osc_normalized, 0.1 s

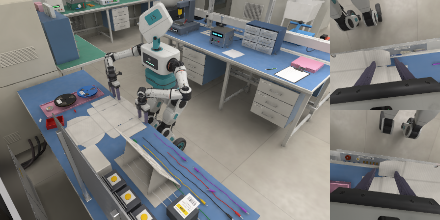R 433 -133 818, 0 7 -100, 0 100 7, 70. L 434 262 818, 0 -7 -100, 0 100 -7, 70. Base. Camera 1126 1333 1909, -51 -60 -62, -76 65 0

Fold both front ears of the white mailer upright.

[-0.003, 0.000, -0.006, 0.000, 0.000, 0.000, -0.09, -0.002, 0.000, -0.005, 0.000, 0.000, 0.000, -0.09, 0.000, 0.000, 0.000]
